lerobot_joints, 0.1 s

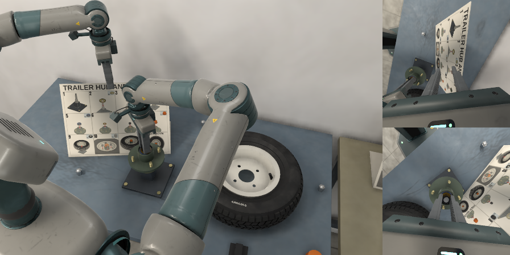R joints 103 0 -109 93 -77 70 120, 534 111 183, 0 0 -100, 53 85 0, 23. L joints 112 46 -106 92 -75 90 -3, 637 318 322, -1 0 -100, 73 68 -1, 37. Torso joints 746. Base. Camera -66 -404 1086, 61 33 -72, 49 -87 1
{"right_j1.pos": 103.1, "right_j2.pos": 0.4, "right_j3.pos": -109.1, "right_j4.pos": 93.3, "right_j5.pos": -77.4, "right_j6.pos": 70.4, "right_j7.pos": 120.5, "right_grip.pos": 18, "left_j1.pos": 112.3, "left_j2.pos": 46.2, "left_j3.pos": -105.8, "left_j4.pos": 92.2, "left_j5.pos": -74.7, "left_j6.pos": 90.2, "left_j7.pos": -3.3, "left_grip.pos": 29, "t1.pos": 746.2, "forward.pos": 0.0, "left.pos": 0.0, "turn_left.pos": 0.0}

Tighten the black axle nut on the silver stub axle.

{"right_j1.pos": 105.0, "right_j2.pos": -0.6, "right_j3.pos": -111.7, "right_j4.pos": 92.8, "right_j5.pos": -75.0, "right_j6.pos": 68.3, "right_j7.pos": 155.5, "right_grip.pos": 0, "left_j1.pos": 112.3, "left_j2.pos": 46.1, "left_j3.pos": -105.7, "left_j4.pos": 92.2, "left_j5.pos": -74.7, "left_j6.pos": 90.2, "left_j7.pos": -3.3, "left_grip.pos": 29, "t1.pos": 746.2, "forward.pos": 0.0, "left.pos": -0.1, "turn_left.pos": 0.0}
